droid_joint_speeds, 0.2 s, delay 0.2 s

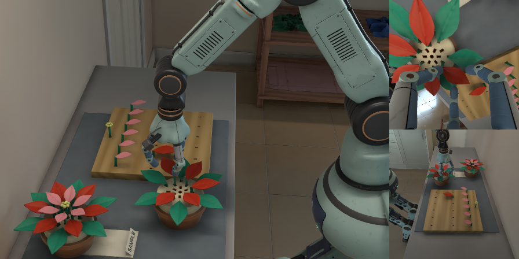R joints -2 20 112 -2 39 61, 438 10 137, 2 -1 -100, 53 -84 3, 51, tips 0 -33 146, 29 17 147, -29 16 146. Torso joints 254. Base. Camera 318 1021 976, 5 -81 -59, -100 -7 2

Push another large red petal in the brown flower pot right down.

[0.00, 0.00, 0.00, 0.00, 0.00, 0.00, 0.64, 0.000, 0.000, 0.000, 0.000, 0.000, 0.000, 0.000, 0.000, 0.000, 0.000, 0.000, 0.000, 0.00]
